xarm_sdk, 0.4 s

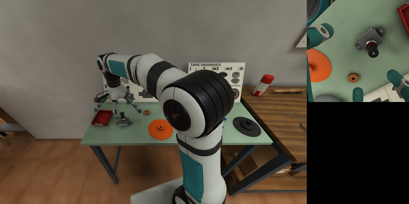R 530 192 184, -1 0 -100, 94 -33 -1, 99, tips 0 -63 147, 113 -37 129, 32 44 147, -32 44 147, -113 -37 129. Base. Head -17 41. Camera 22 163 645, 72 -22 -66, -30 -96 0
arm.set_servo_cartesian([529.9, 192.5, 184.2, -179.7, 0.2, 70.6])
arm.set_gripper_position(534)
arm.move_thumb(0.0, -63.1, 147.0)
arm.move_index(112.6, -36.6, 128.7)
arm.move_middle(32.2, 44.5, 147.0)
arm.move_ring(-32.2, 44.5, 147.0)
arm.move_little(-112.6, -36.6, 128.7)
base.move(0.0, 0.0, 0.0)
head.move(-17.2, 41.3)

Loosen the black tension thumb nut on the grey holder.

arm.set_servo_cartesian([550.8, 190.6, 169.3, -180.1, 0.2, 23.2])
arm.set_gripper_position(362)
arm.move_thumb(0.0, -49.2, 147.0)
arm.move_index(112.7, -36.6, 128.6)
arm.move_middle(21.5, 29.6, 138.2)
arm.move_ring(-21.5, 29.5, 138.2)
arm.move_little(-112.7, -36.6, 128.6)
